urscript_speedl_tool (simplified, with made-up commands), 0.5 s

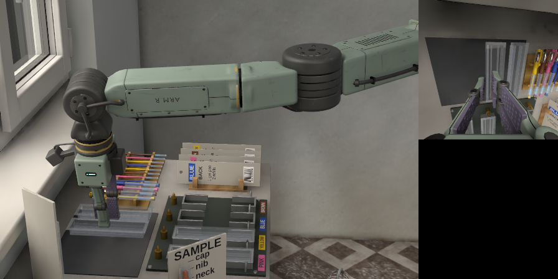R -188 585 1033, 3 98 18, 9 -18 98, 12. Base. Camera 633, 0 39 92, 100 0 0

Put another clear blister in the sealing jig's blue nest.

speedl(in_tool([0.004, -0.001, 0.007, 0.00, 0.00, 0.00]), a=5)
rq_move(229)
set_base([0.000, 0.000, 0.000])
